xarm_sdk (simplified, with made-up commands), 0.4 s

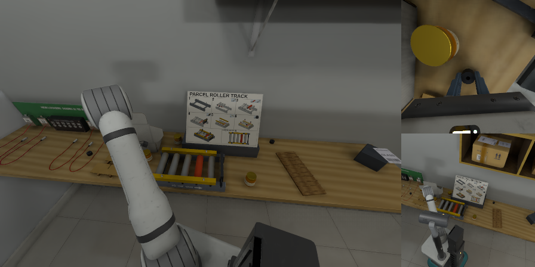R 488 -330 17, 0 -1 -100, -66 75 -1, 28. Base. Head -70 39. Camera -47 69 698, 26 -73 -63, -94 -34 0
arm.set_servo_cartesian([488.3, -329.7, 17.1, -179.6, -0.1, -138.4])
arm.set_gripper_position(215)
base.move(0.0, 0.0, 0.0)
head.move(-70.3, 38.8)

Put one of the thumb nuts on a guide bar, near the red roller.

arm.set_servo_cartesian([473.7, -325.0, 68.0, -179.6, -0.1, -136.4])
arm.set_gripper_position(2)
head.move(-70.1, 38.8)
